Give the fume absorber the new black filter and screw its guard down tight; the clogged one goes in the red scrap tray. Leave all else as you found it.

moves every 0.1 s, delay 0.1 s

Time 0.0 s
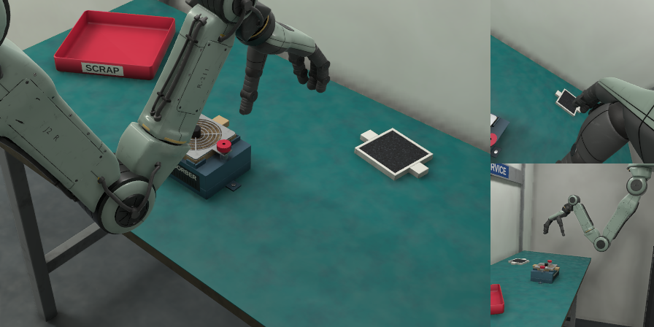C539 R511681524500600500578500563115t519487648i527625649m505626650r484626645e448690467

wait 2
Ri501500500m501500500r500488501
Ri502500500m502500500r500451492
Ri503500500m502500500r502429465
Rm502500500r503438437
Rr503470443
hold
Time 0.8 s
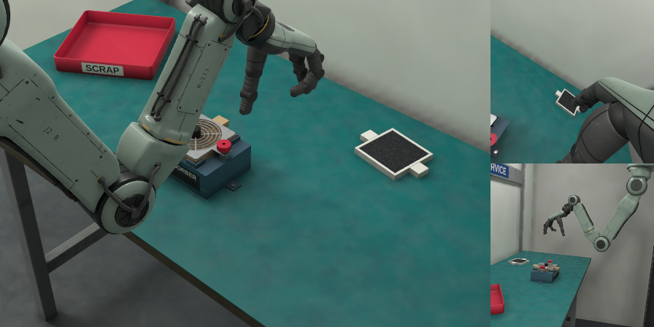C539 R511681524500600500578500563115t519487648i530625649m507626650r485555612e448690467

Rr500500491
Ri500499500r500500498
R498501498500500501500t500504501i500494501m500496500
R496502495501500503500t500507501i500491501m500493500
R492504491502499507500t500510501i500489500m500490500
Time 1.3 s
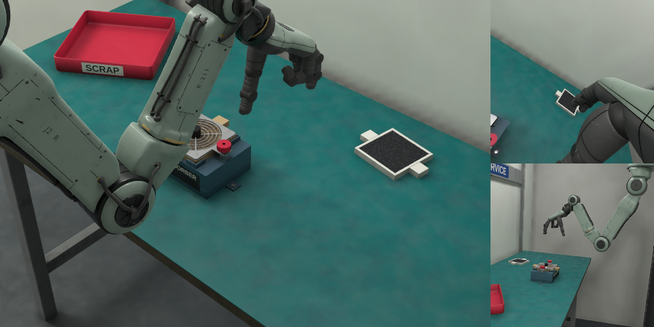C539 R511681524500600500578500563115t519487647i530624649m508626650r486548580e447690467

R488507486502498511500t500510500i500489500m500489500
R484509483503498513500t500511500i500489500m500489500
R482511480503498515500t500511500i501490500m500489500
R481512479503498516500t500511500i501489500m500489500
R481512480503498516500t500511500i500489500m500489500
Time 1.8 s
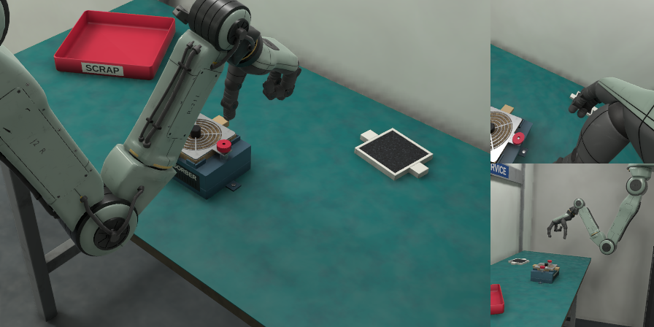C539 R500685523486598516576500565084t520504649i530605650m508609650r486548580e440694458

R482511481503498515500t500511500i500489500m500489500
R484510482502498514500t500510500i500495500m500489500
R487509486501498511500t500508500i500495500m500495500
R491506491501499508500t500502500m500495500
R495503495501499505500t500502500
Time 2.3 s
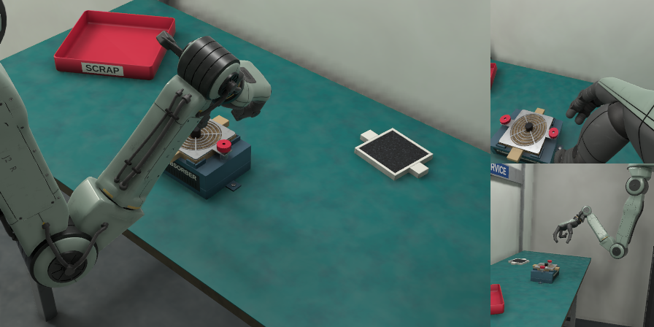C539 R486690521470589533574500568056t520518649i531593650m508593650r486548580e427699448

Rt500502500i500498500r500500499
Rt500512498i499494499m500494498r500500497
Rt499500500i500500499m501500500r501500500
Rt500499500i500502500m500501500r500500501
Rm500503501
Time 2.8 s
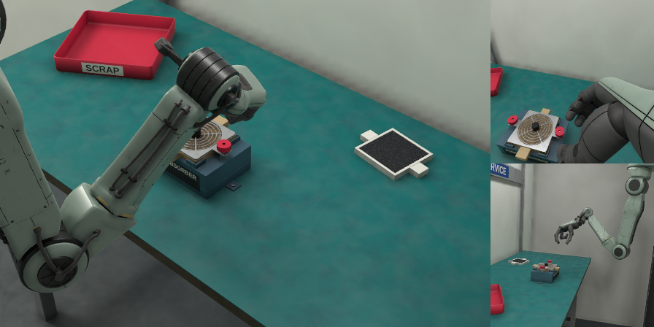C539 R484691521466587537573499569041t520527648i530586649m508587649r487548578e425699446

R501501500 B500500501
B500500503
R502500500500501500500 B500500505
R502499499 B500500506
R503500499500501500500 B500500507
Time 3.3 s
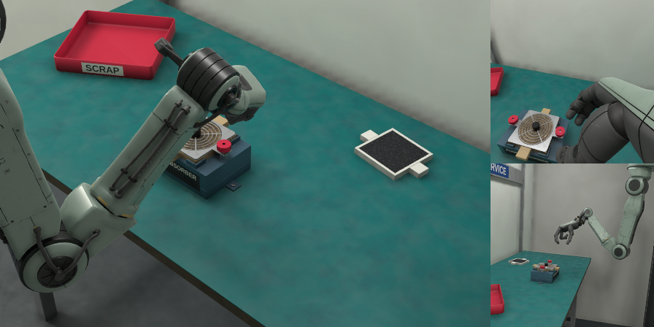C539 R484692521466587537573500569049t520522649i531590650m508590650r486548580e425699446

R505500499 B500500508
R506500500500501500500 B500500510
R507500500500502500500 B500500511
R508500499500502500500 B500500512
R509500498500502500500 B500500513
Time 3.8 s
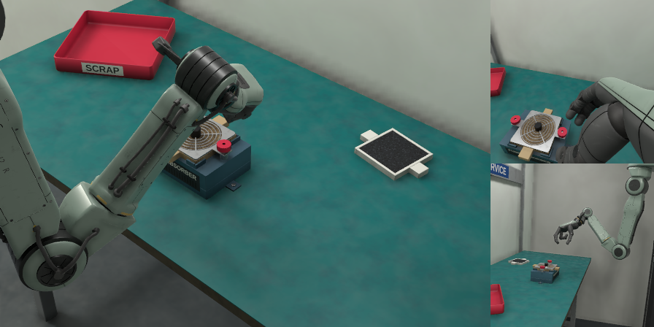C539 R482692522465587536572500569049t520522649i531590650m508590650r486548580e425699447

R511500498500503500500 B500500515
R512500498499503500500 B500500516
R512500498499503500500 B500500516
R513500498500503500500 B500500517
R515500498500503499500 B500500518
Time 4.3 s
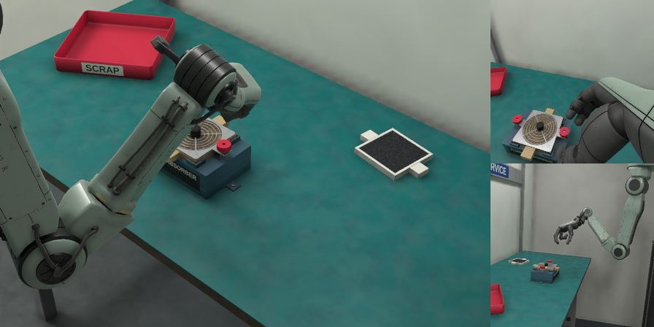C539 R481691523465586536572500570049t520522649i531590650m508590650r486548580e424699448

R515500497500503499500 B500500520
R516500496500504500500 B500500520
R516500496500504500500 B500500521
R517500496500504500500 B500500521
R518500496500504500500 B500500522
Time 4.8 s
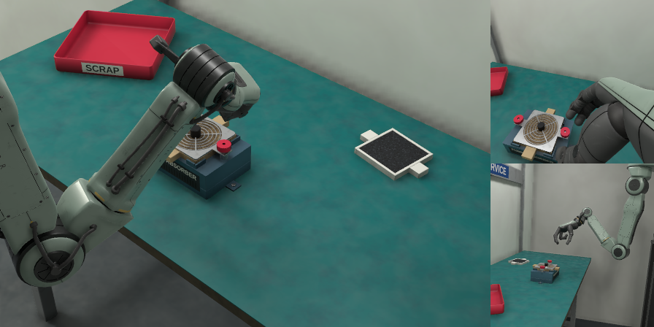C539 R481692523465587536571500570049t520522649i531590650m508590650r486548580e423699449

R518500495500504500500 B500500523
R518500494500505499500 B500500524
R519500494500505499500 B500500524
R520499493500504500500 B500500524
R520499493500504500500 B500500524
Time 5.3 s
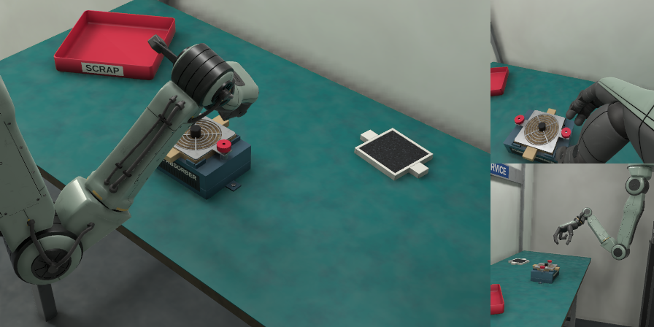C539 R480692524465587536571500571049t520522649i531590650m508590650r486548580e422699450

R520500493500505500500 B500500524
R520501492499505500500 B500500524
R519501491499505500500 B500500525
R519500491500505500500 B500500525
R519500491500505499500 B500500524
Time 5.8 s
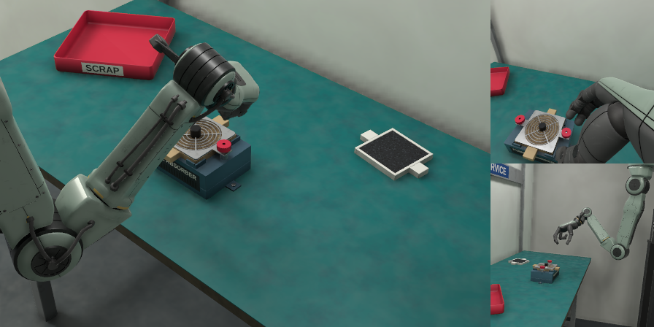C539 R480691524464586535570500571049t520522649i531590650m508590650r486548580e422699451

R520500491500505499500 B500500524
R519500490500505500500 B500500524
R519500490500505500500 B500500524
R518500490499505500500 B500500523
R518500489499505500500 B500500522
